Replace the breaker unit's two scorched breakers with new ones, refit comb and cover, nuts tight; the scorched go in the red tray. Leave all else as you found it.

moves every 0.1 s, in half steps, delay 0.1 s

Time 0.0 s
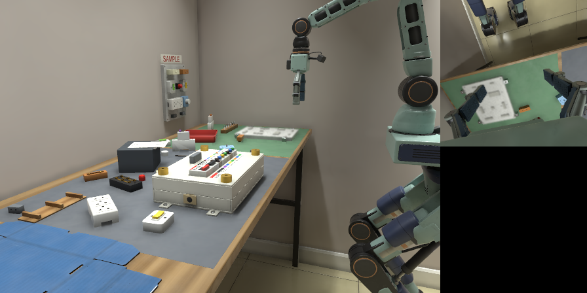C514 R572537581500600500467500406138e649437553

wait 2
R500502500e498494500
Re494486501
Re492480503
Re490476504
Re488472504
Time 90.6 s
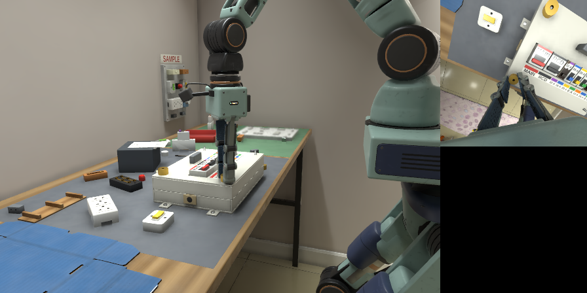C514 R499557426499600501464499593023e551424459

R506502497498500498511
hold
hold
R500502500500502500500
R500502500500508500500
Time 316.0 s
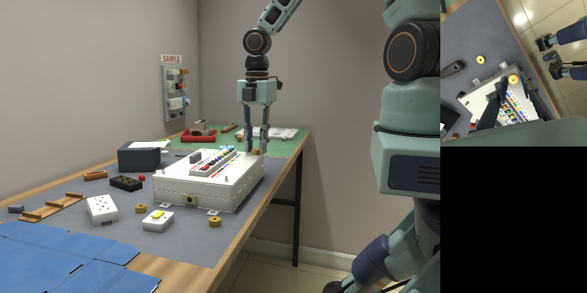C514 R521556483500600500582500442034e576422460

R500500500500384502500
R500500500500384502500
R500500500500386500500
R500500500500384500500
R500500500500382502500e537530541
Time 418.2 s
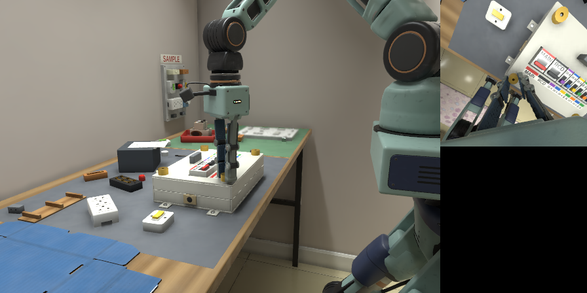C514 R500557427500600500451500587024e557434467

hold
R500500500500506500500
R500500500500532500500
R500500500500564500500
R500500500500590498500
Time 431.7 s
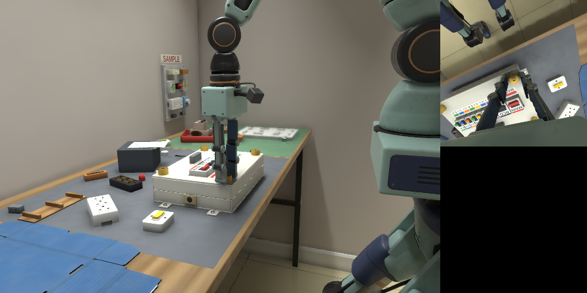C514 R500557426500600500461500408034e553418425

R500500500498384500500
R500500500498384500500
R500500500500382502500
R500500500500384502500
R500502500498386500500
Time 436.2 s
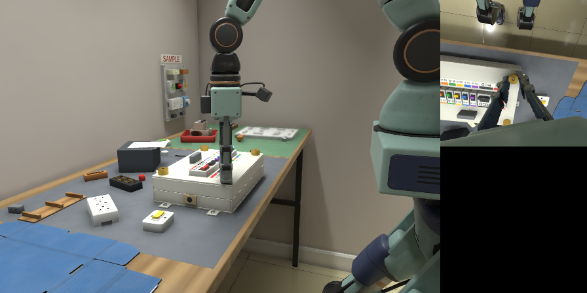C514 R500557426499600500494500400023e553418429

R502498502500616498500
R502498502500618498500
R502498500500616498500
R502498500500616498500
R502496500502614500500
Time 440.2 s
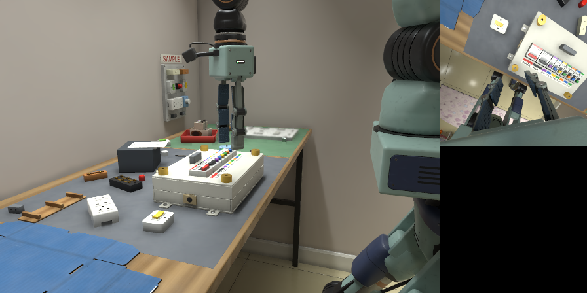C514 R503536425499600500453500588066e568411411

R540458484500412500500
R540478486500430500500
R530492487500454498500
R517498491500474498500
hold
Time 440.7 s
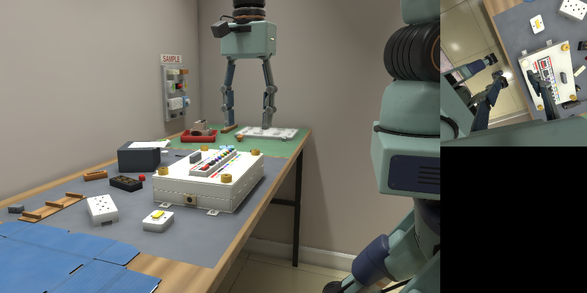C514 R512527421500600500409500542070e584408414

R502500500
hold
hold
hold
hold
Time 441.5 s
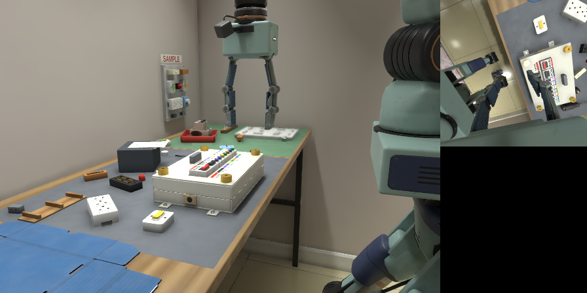C514 R513527421500600500409500540070e584408414

done
